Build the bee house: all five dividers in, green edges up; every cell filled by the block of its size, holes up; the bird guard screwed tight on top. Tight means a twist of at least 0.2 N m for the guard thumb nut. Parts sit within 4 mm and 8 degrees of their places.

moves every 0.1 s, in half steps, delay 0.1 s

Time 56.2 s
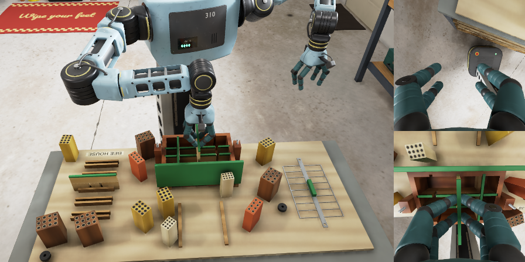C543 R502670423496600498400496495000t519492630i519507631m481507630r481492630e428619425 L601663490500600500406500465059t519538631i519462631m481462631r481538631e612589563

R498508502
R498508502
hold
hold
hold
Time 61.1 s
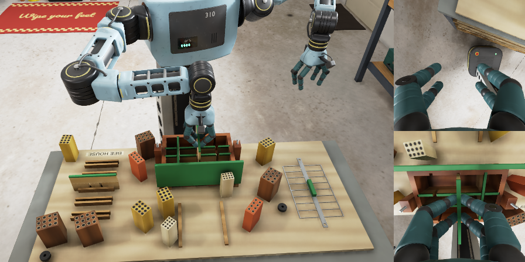C543 R503670423497600502400497496000t519492630i519507630m481507630r481492630e428620425 L601663490500600500406500465059t519538631i519462631m481462631r481538631e612589563

hold
hold
R496500503
R496506501
R496508501
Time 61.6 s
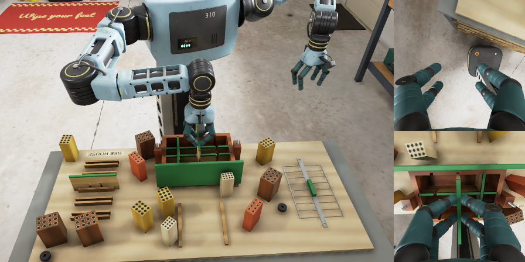C543 R502669423497600502400497496000t519492630i519507630m481507630r481492630e428620425 L601663490500600500406500465059t519538631i519462631m481462631r481538631e612589563

R498508500
R498506500498500500500
R498504502
R498504502
R498506502
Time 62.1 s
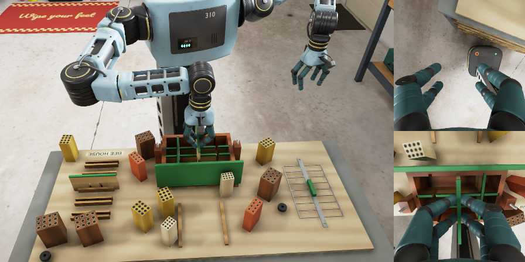C543 R502671423497600501400497496000t519492630i519507630m481507630r481492630e428620425 L601663490500600500406500465059t519538631i519462631m481462631r481538631e612589563

hold
hold
Ri500459460m500466475
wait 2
R496514503502500500500
R498528502
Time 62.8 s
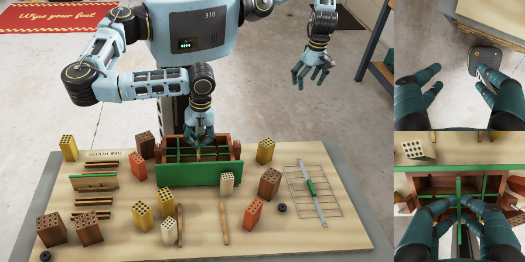C543 R502672423497600501400497496000t519492630i519507630m481507630r481492630e428621425 L601663490500600500406500465059t519538631i519462631m481462631r481538631e612589563

R498546500
R498556500
R496560503
R496560503
R498550502
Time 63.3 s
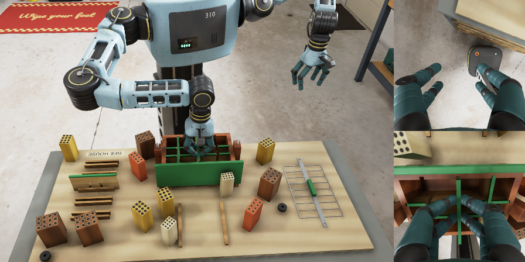C543 R502682423496600503400497496000t519492630i519507630m481507630r481492630e428625425 L601663490500600500406500465059t519538631i519462631m481462631r481538631e612589563

R498536502
R498520502
hold
hold
hold
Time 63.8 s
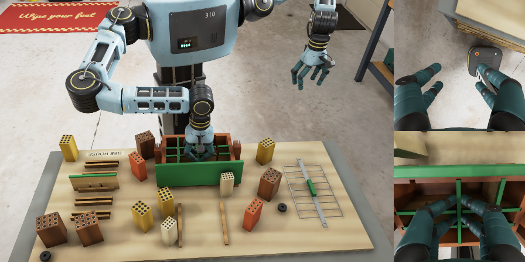C543 R502688423497600502400497496000t519492630i519507630m481507630r481492630e428627426 L601663490500600500406500465059t519538631i519462631m481462631r481538631e612589563

R498502500t500521488i500465473m500473483r500528483
Rt500508497i500486493m500490496r500510496
R498498500t500499500i500501500m500501500r500499500
R498492500t500497500i500503500m500503500r500497500
R496468501t500495500i500504500m500505500r500495500
R492442500500502500500t500488500i500513499m500512499r500489499
R471418496500512500500t500490501i500512500m500511500r500490500
R443410489500526498500t500494501i500509500m500508500r500493500
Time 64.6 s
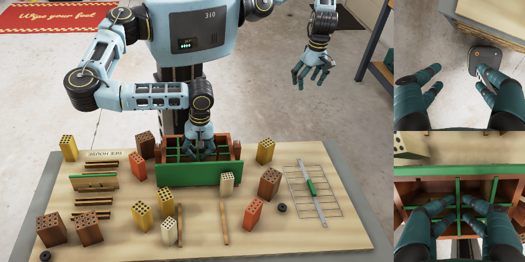C543 R502684423497600502400497496011t519485630i519513631m481513631r481486631e427626426 L601663489500600500406500465059t519538631i519462631m481462631r481538631e612589563

R400428480500544498500i500503501
R368456472500560500500m500501500
R347480468500574500500
R340492467500584500500
R340498467500590500500
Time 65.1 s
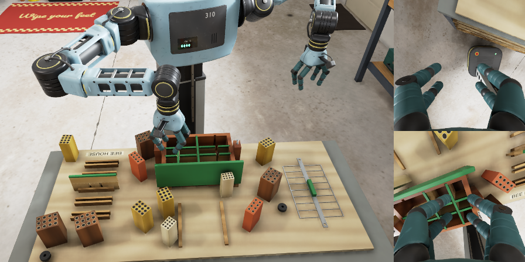C543 R478670418500600502406499535026t519479631i519521631m481521631r481479631e407619433 L601663490500600500406500465059t519538631i519462631m481462631r481538631e612589563

R340498467500592502500
R340500467498592502500
R340502467498592502500
R340508467498588502500
R345518468498582502500
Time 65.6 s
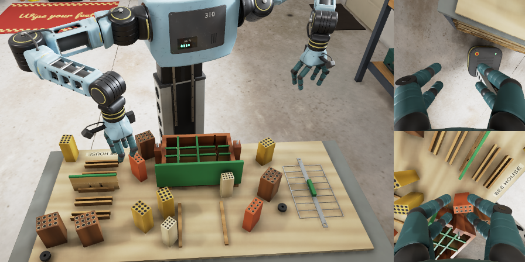C543 R444670411501600501449500586026t519479631i519521631m481521631r481479631e385614455 L601663490500600500406500465059t519538631i519462631m481462631r481538631e612589563

R358538472498572502500
R381560477498562502500
R422572485499542504500
R460570494498522502500
R487550498498508502500
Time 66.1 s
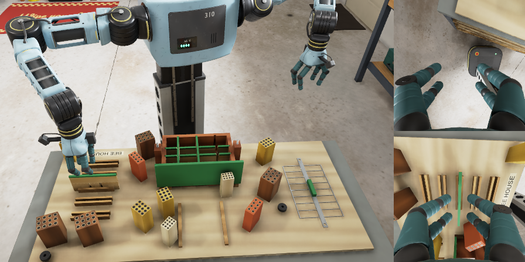C543 R420679406501600501492499600025t519479631i519521631m481521631r481479631e379610469 L600663490500600500406500465059t519538631i519462631m481462631r481538631e612589563

hold
hold
hold
hold
hold
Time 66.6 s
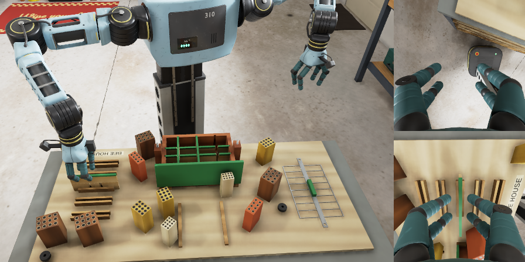C543 R418686405500600500495500600025t519479631i519521631m481521631r481479631e379610468 L601663490500600500406500465059t519538631i519462631m481462631r481538631e612589563

hold
hold
R503498504
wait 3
R499514504t500505500i500494500m500495500r500504500
R499526504
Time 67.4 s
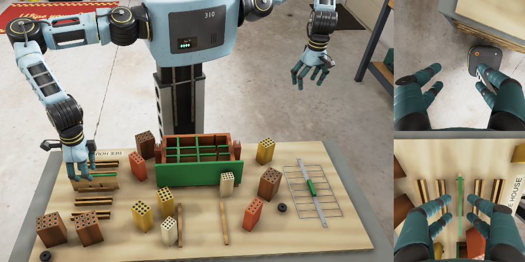C543 R419685405500600500495500600025t519479631i519521631m481521631r481479631e379610468 L601663490500600500406500465059t519538631i519462631m481462631r481538631e612589563

R499530504t500505500i500494500
R499522504t500505500i500494500m500495500r500504500
Rt500505500i500494500m500495500r500504500
Rt500505500i500494500r500504500
Rt500505500i500494499m500495500r500504500
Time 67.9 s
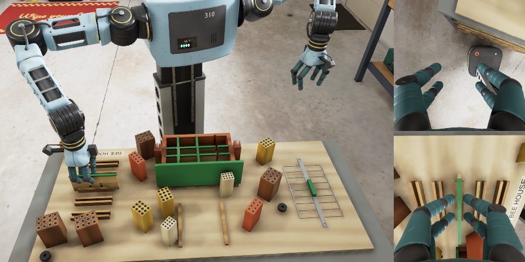C543 R418690406500600500495500600009t519487631i519513631m481514631r481484631e380611467 L601663489500600500406500465059t519538631i519462631m481462631r481538631e612589563

Rt500505500i500494499m500495500r500504500
Rt500501500i500499500r500504501
Rm500495500r500504500
R498498502m500501500r500505500
R498492502t500508497i500489495m500491496r500509496
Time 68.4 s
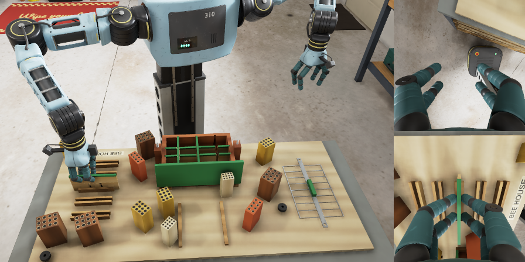C543 R418690406500600500495500600003t519490632i519510632m481509631r481489631e380611467 L601663490500600500406500465059t519538631i519462631m481462631r481538631e612589563

R498476502t500519490i500473484m500475485r500524486
R500452502t500527483i500461471m500462472r500535474
R500418502t500528481i500459467m500461468r500537470e493496516
R502388502t500527482e493496518
R509364502500490500500m500462469r500536471e496498511
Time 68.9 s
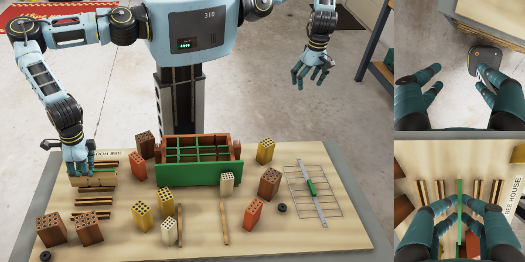C543 R418685406500600500495500600000t519493630i519508631m481508631r481492630e379610469 L600663489500600500406500465059t519538631i519462631m481462631r481538631e612589563

R524354505502478500500
R556364513502462500500
R592386520502452500500
R628420527500440500500
R647450529500434500500
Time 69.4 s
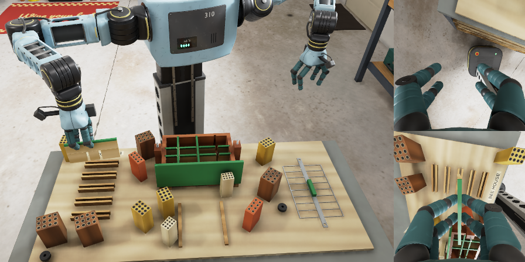C543 R424657407500600500481500598000t519493630i519508631m481508630r481492630e380609467 L600663490500600500406500465059t519538631i519462631m481462631r481538631e612589563

R658474533502430500500
R660488535502426500500e573512389
R662496534502424500500e589508388
R662500534500422498500
R662500534500424498500
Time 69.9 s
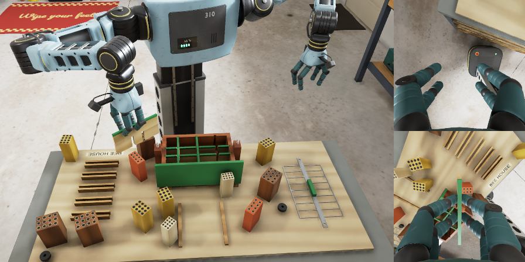C543 R459648413499600500432500574000t519493630i519508631m481508630r481492630e393612445 L601663489500600500406500465059t519538631i519462631m481462631r481538631e612589563

R663500536500424498500
R663500536502426498500e639496423
R663504536502430498500e643480440 Le500498500
R662512534500436498500t500526483m500462468e644482454
R652526534499444496500e639496470
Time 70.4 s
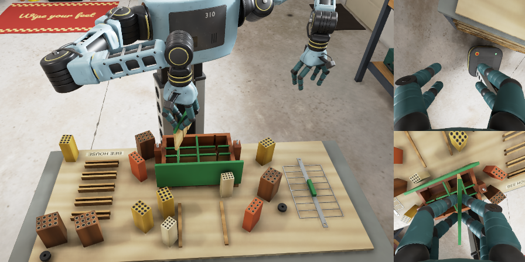C543 R494649420499600501404499527000t519493630i519508631m481508630r481492630e420612426 L601663489500600500406500465059t519538631i519462631m481462631r481538631e612589563

R620560529499456496500e607516484
R580590521499470496500e566538495
R539598510499482496500e531542500
R511584506
R500554502
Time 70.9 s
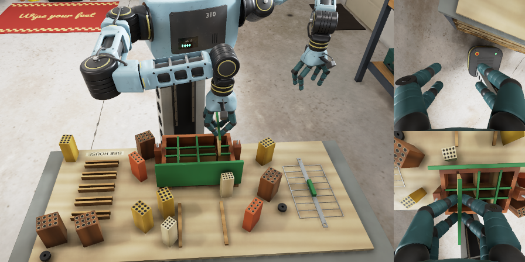C543 R518662424499600501400499497000t519493630i519508631m481507630r481492630e442615422 L601663490500600500406500465059t519538631i519462631m481462631r481538631e611588563

hold
hold
R498500502
hold
R496500501
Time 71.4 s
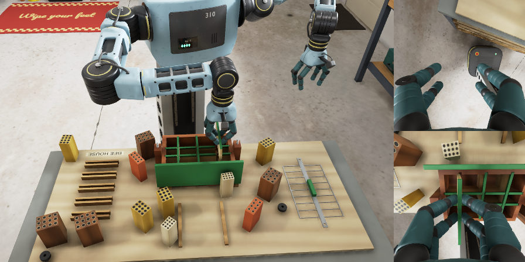C543 R518669424500600500400500495000t519493630i519508631m481508630r481492630e442618423 L601663490500600500406500465059t519538631i519462631m481462631r481538631e611588563

R498504500499500506500
R498508498500498510500
R498510500t500526484i500460467
R498508500
R498506500
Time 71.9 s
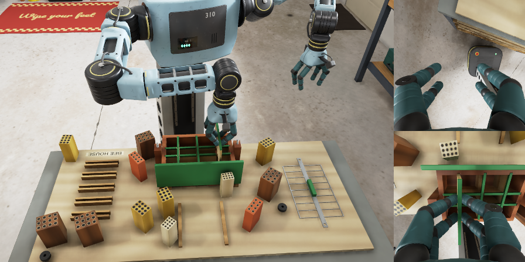C543 R518670424497600500400497495000t519493630i519508631m481508630r481492630e444618422 L601663490500600500406500465059t519538631i519462631m481462631r481538631e611588563

R496504501
R496506501
R496506503
R498506502
hold
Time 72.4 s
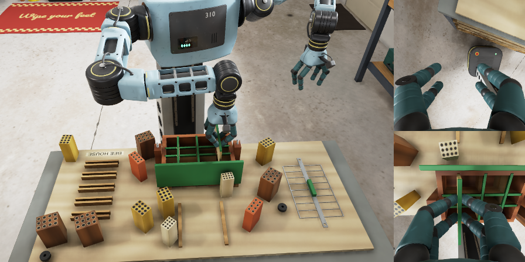C543 R518671424496600500400496494000t519493630i519508631m481507630r481492630e444618423 L601663490500600500406500465059t519538631i519462631m481462631r481538631e611588563

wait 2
R498496502
R498486502
R496486501
R494490501498500500500
R494500501
R496504501
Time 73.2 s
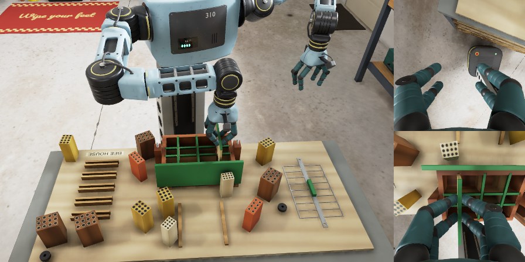C543 R518669424496600500400496494000t519493630i519508631m481507630r481492630e444617422 L601663490500600500406500465059t519538631i519462631m481462631r481538631e611588563

R496506501
R498506500t500525485i500459466m500461468
R496506501
R498506502
R496506503
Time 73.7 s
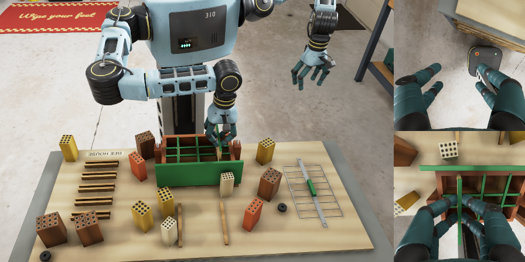C543 R518670424495600500400495494000t519493630i519508631m481507630r481492630e444618422 L601663490500600500406500465059t519538631i519462631m481462631r481538631e611588563

R498506502
hold
R498502500
hold
hold
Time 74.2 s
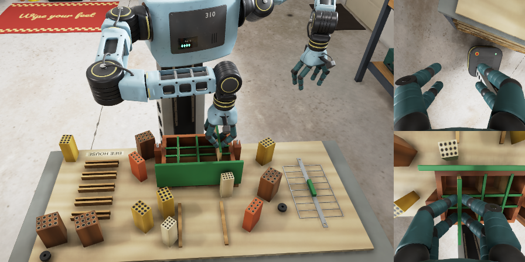C543 R518672424495600500400495494000t519493630i519508631m481507630r481492630e444618423 L601663490500600500406500465059t519538631i519462631m481462631r481538631e611588563

hold
R496500503
R494500501
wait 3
R496512503
R494526501
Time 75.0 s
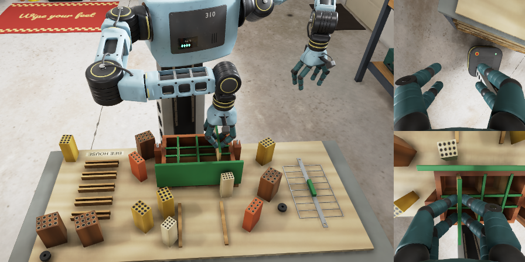C543 R518672424496600500400496494000t519493630i519508631m481507630r481492630e444619423 L601663490500600500406500465059t519538631i519462631m481462631r481538631e611588563

R494544501
R496554501
R496560501
R496560503
R496552503500500500500
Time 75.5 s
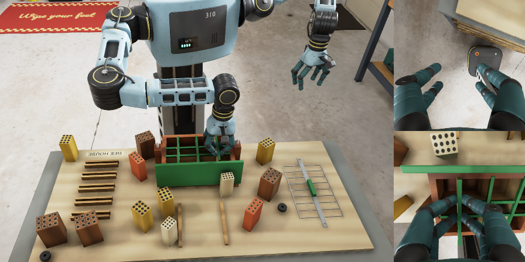C543 R518682424495600500400495494000t519493630i519508631m481507630r481492630e443622423 L601663490500600500406500465059t519538631i519462631m481462631r481538631e611588563

R496538501
R496520501
hold
hold
Rt500519490i500467477m500468477r500530480
R496500501t500507497i500487494m500488494r500511495
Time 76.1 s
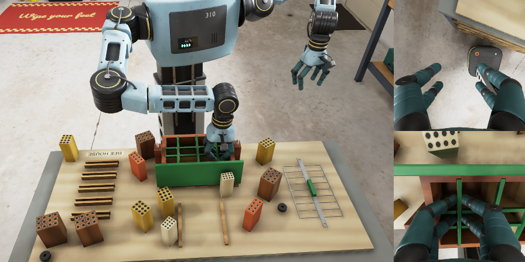C543 R518688424495600500400495494000t519492630i519508631m481507630r481492630e444626424 L601663490500600500406500465059t519538631i519462631m481462631r481538631e612588563

R494496501t500499500i500501500m500501500r500499500
R496490501t500497500i500503500m500503500r500497500
R496470501t500496500i500505500m500505500r500496500
R496442501t500483500i500519499m500518500r500483500
R498410498t500470499i500528499m500528500r500470499
R500390490t500473500i500527500m500528500r500473500
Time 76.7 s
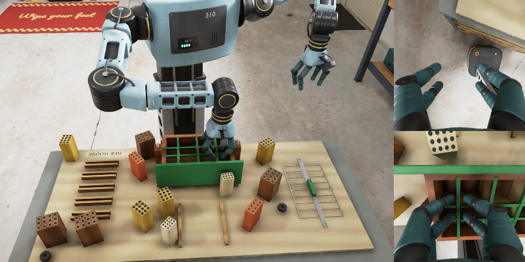C543 R517682424495600500400495494022t519480631i519519631m481518631r481481631e443624423 L601663490500600500406500465059t519538631i519462631m481462631r481538631e611588563

R509400455502494498500t500484500
R519426412501488496500m500509500
R528464378501484496500
R528494368499484494500
R524534389499486494500
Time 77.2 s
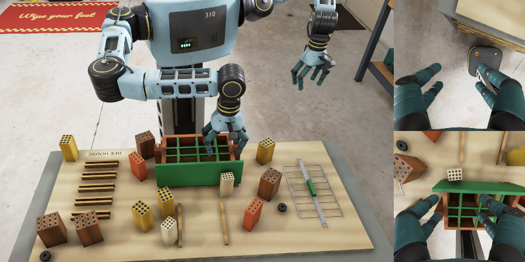C543 R521666409497600501401498488066t519458631i519541631m481541631r481459631e446616422 L601663490500600500406500465059t519538631i519462631m481462631r481538631e612588563

R515566422497490495500
R506580458497494496500
R501574484
R497548496
hold
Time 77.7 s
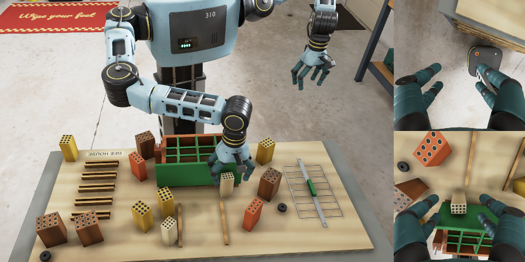C543 R524679395499600501402500482066t519458631i519541631m481541631r481458631e453620423 L601663490500600500406500465059t519538631i519462631m481462631r481538631e611588563

hold
hold
hold
R498516502t500512500i500488500m500488500r500512500
R500530502r500513500
R500534502t500512500i500488500m500488500r500512500
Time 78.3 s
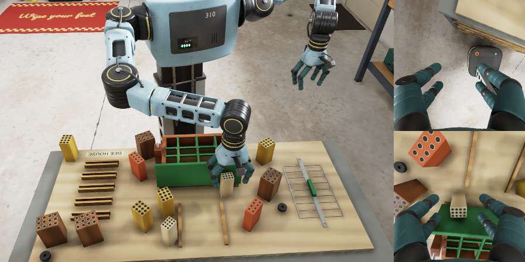C543 R524681395500600500402500482063t519461631i519540631m481539631r481460631e453622423 L601663490500600500406500465059t519538631i519462631m481462631r481538631e611588563

R498524500t500511500i500488500m500488500r500512500
Rt500508498i500488497m500488497r500511498
Rt500504500i500496500m500496500r500504500
Rt500507498i500490497m500490497r500509498
R498498502t500515495i500479492m500477492r500522492
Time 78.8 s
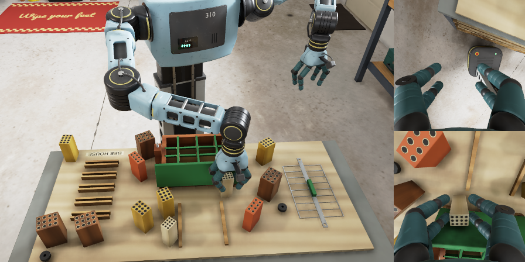C543 R524686395500600500402500482029t519477630i519523630m481523630r481476630e453624424 L601663490500600500406500465059t519538631i519462631m481462631r481538631e611588563

Rt500520492i500471487m500469486r500531487
R498492502t500495502i500507503m500500501r500501501
R498478500m500501501
R498458500
R496428501i500509502
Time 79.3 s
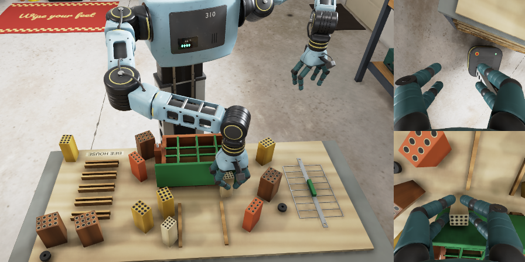C543 R524685395500600500402500482014t519483630i519513629m481523631r481476631e453623424 L601663490500600500406500465059t519538631i519462631m481462631r481538631e611588563

R496402503r500503500
R496376503t500499500r500503499
R497362505m500498500r500504499
R497356515498502502500
R499362535495506503500m500497499
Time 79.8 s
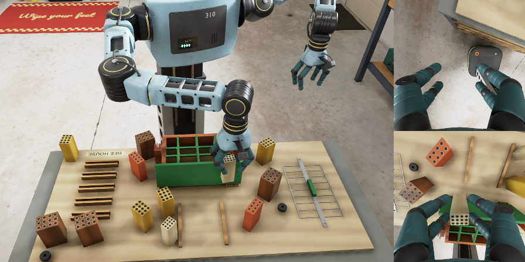C543 R524664395500600500402500482028t519478631i519522631m481524632r481477632e452614423 L601663490500600500406500465059t519538631i519462631m481462631r481538631e611588563

R499392574491510506500m500496499
R498428609489512506500e491446504
R496480631489514508500m500496499r500504499e493462504
R495522634489514508500
R495566607491512508500m500495499
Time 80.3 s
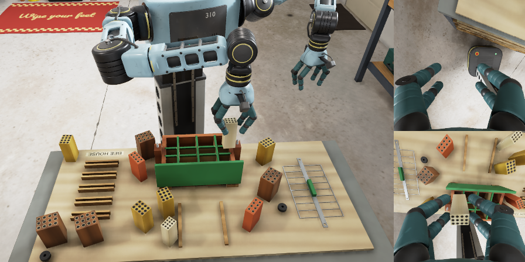C543 R525643411497600493401496489028t519478631i519522631m481524632r481477631e451602423 L601663490500600500406500465059t519538631i519462631m481462631r481538631e611588563

R496592572493510507500
R497594537
R497578517m500495498
R497546507m500494498r500505498
hold
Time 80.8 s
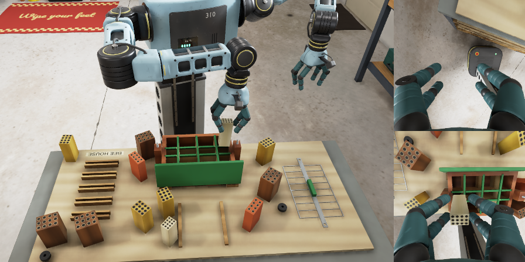C543 R525660426491599488401491496028t519478631i519522631m481524631r481477631e453607423 L601663489500600500406500465059t519538631i519462631m481462631r481538631e612588563

R496504503
hold
hold
R498506500498502500500m500494499r500506499
R498512500
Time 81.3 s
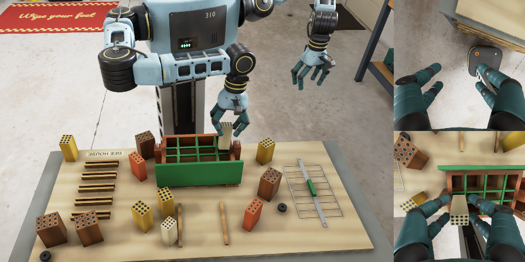C543 R524663426492599488400491496028t519478631i519522631m481523631r481477631e453608423 L601663490500600500406500465059t519538631i519462631m481462631r481538631e611588563

R498514500
R498512502
R499508504502500498500
R499506504505500497500m500493498r500507498
R495506497511500494500
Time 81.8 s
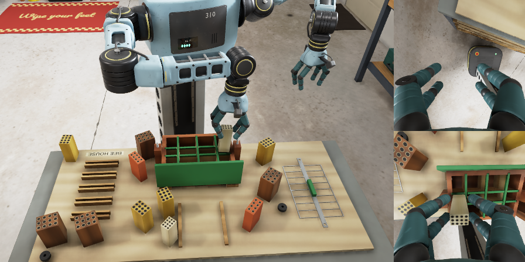C543 R525665426491599488400491497028t519478631i519522631m481523631r481477631e453610423 L601663490500600500406500465059t519538631i519462631m481462631r481538631e611588563

R490510490514500489500
R487516486516500489500
R485522487514498489500
R490534492r500508498
R493542495
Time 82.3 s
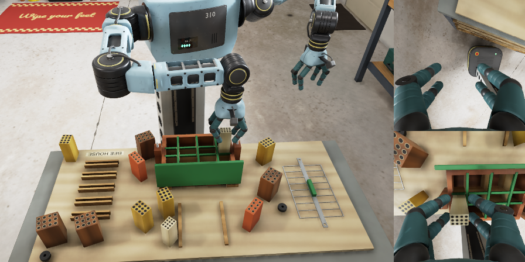C543 R523668425498600497400498496028t519478631i519522631m481523631r481477631e448613422 L601663490500600500406500465059t519538631i519462631m481462631r481538631e611588563

R498544500502500498500m500493498
R496538501
R496530503
R496522501m500492498
R496514501r500509498
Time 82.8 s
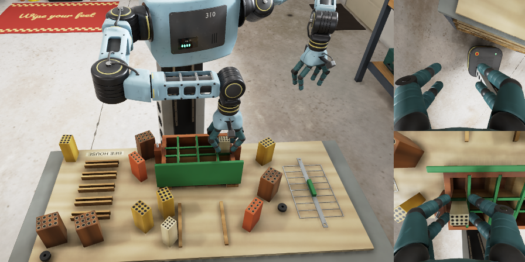C543 R523677424500600499400499495028t519478631i519522631m481523631r481477631e447617422 L601663490500600500406500465059t519538631i519462631m481462631r481538631e611588563

hold
hold
hold
R498498502t500494500i500506500m500499499r500502499
R498494502t500493500i500507500m500500499r500501499
R498486502m500501499r500500499
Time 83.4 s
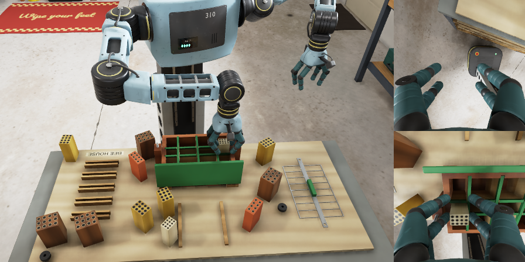C543 R523679424500600499400500496030t519476631i519523631m481523631r481477631e447618423 L601663490500600500406500465059t519538631i519462631m481462631r481538631e611588563

R498476500m500501499r500499499
R498466500m500502499r500498500
R496462501m500502500r500497500
R496472501m500503501r500496501
Rm500503501
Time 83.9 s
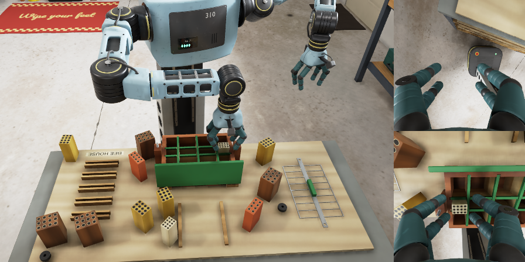C543 R523674424500600499400500496042t519471631i519529631m481526630r481475630e446616422 L601663490500600500406500465059t519538631i519462631m481462631r481538631e611588563

hold
R498498502r500498500
hold
Rr500499500
hold
R507490503500508500500t500488500i500512500m500513500r500488500
R522474508500520500500
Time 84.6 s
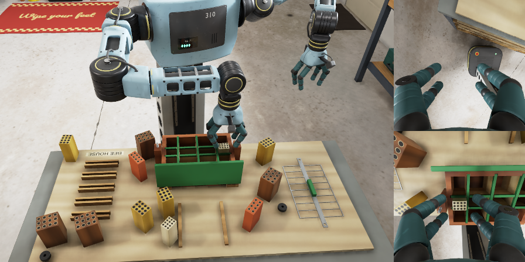C543 R523672424500600499400500496042t519471631i519529631m481529631r481471631e447615422 L601663490500600500406500465059t519538631i519462631m481462631r481538631e611588563

R553464518500542500500r500489500
R588468529500568500500i500505500
R614482538500588500500
R627498542500602498500
R623520542500604498500
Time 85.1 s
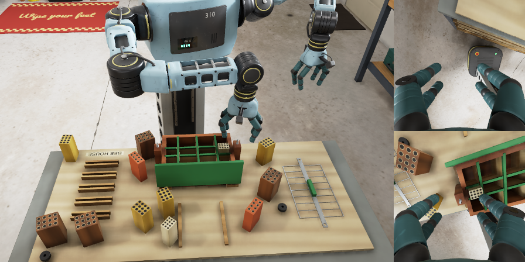C543 R536666428499600500405499531065t519459631i519541631m481541631r481459631e460613424 L601663490500600500406500465059t519538631i519462631m481462631r481538631e611588563

R610546539497600496500
R582566530497580496500
R544574517497550496500
R516562507
R500538500
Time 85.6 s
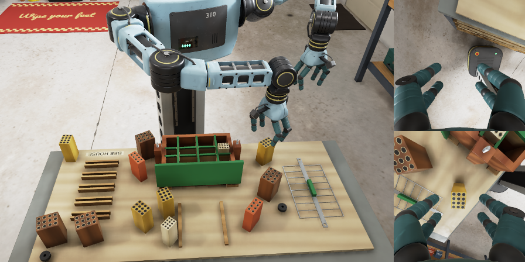C543 R558676435499600500443499582066t519459631i519541631m481541631r481458631e482617434 L601663490500600500406500465059t519538631i519462631m481462631r481538631e612588563

R498514500500502498500
hold
R498500502
hold
R496508501t500512500i500488500m500488500r500512500
